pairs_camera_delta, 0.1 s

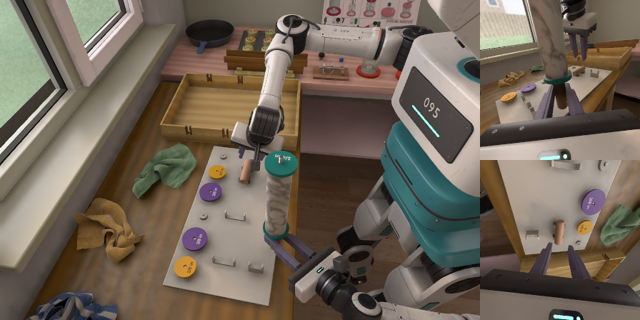R 30 -10 966, -10 28 95, -94 -33 0, 40. L 86 189 810, -59 -43 68, 80 -46 40, 27. Base. Camera 808, -3 -69 -73

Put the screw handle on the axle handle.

R: position x=+0 y=+15 z=+24 rotation rx=+4.1 ry=-0.2 rz=-1.0 | L: position x=+0 y=-2 z=-2 rotation rx=+0.4 ry=-0.2 rz=+0.2 grip=-13 | base forward=+0 left=+0 turn_left=+0.0
